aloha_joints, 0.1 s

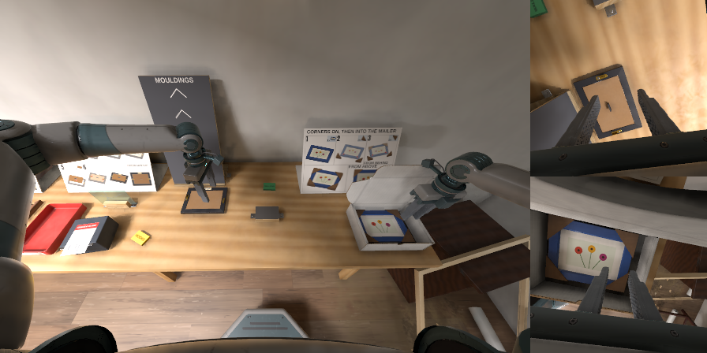R joints 53 79 -69 104 79 -76 21, 483 -544 103, 1 0 -100, 8 -100 0, 35. L joints 87 42 -104 107 83 -75 -33, 574 219 132, 1 0 -100, -99 17 -1, 67. Torso joints 850. Base. Head 0 48. Camera 134 -2 713, 67 0 -75, 0 -100 0
[1.524, 0.740, -1.818, 1.874, 1.443, -1.310, -0.582, 0.52, 0.923, 1.374, -1.200, 1.821, 1.378, -1.332, 0.369, 0.28, 0.850, 0.000, 0.000, 0.000, 0.001, 0.839]

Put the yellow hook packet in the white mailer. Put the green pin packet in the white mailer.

[1.518, 0.871, -1.818, 1.947, 1.431, -1.317, -0.128, 0.52, 0.965, 1.355, -1.189, 1.984, 1.370, -1.425, 0.379, 0.29, 0.850, 0.000, 0.000, 0.000, 0.000, 0.838]
